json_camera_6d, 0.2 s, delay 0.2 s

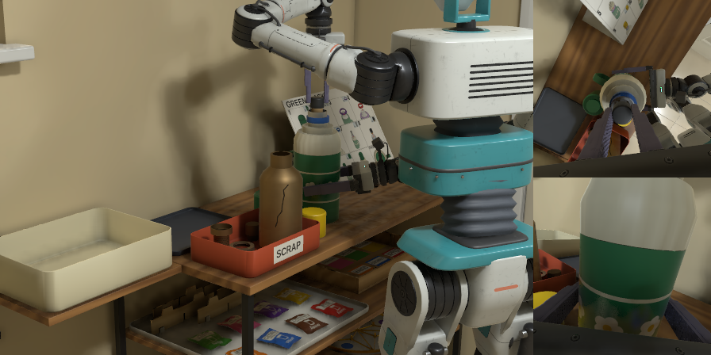R 111 17 2259, -98 15 11, 6 -27 96, 123. L 130 -204 2196, 0 96 27, 100 0 0, 34. Base. Camera 725, 0 -96 -27
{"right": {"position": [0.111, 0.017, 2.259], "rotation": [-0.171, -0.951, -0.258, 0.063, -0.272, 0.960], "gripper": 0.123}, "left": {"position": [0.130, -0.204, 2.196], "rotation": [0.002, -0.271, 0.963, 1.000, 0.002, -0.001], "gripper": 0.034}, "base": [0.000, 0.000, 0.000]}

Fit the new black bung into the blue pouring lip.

{"right": {"position": [0.112, 0.016, 2.259], "rotation": [-0.172, -0.951, -0.256, 0.061, -0.269, 0.961], "gripper": 0.113}, "left": {"position": [0.131, -0.198, 2.198], "rotation": [0.003, -0.271, 0.963, 1.000, 0.003, -0.002], "gripper": 0.024}, "base": [0.000, 0.000, 0.000]}
